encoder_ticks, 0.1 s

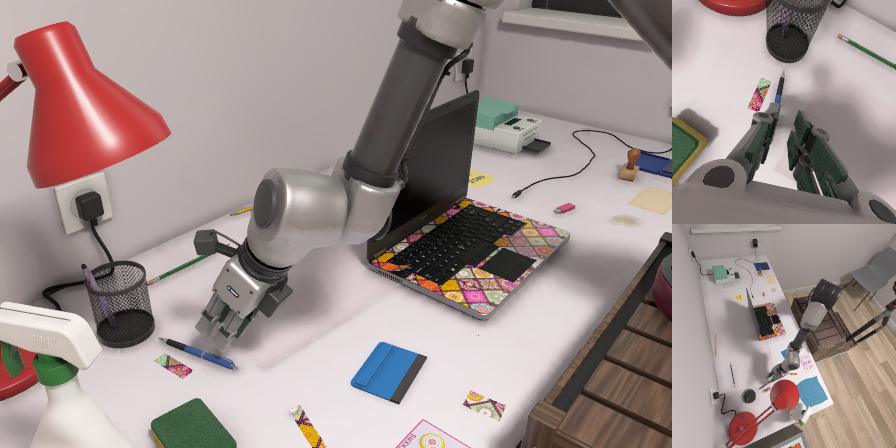R joints -41 42 117 -113 17 -38, 775 323 810, 50 9 -86, 18 -98 -1, 22. Camera 250 705 1315, 57 -67 -48, -76 -65 1
1578,2526,3383,761,2236,1610,22

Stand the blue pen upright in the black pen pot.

1576,2547,3371,698,2228,1631,22
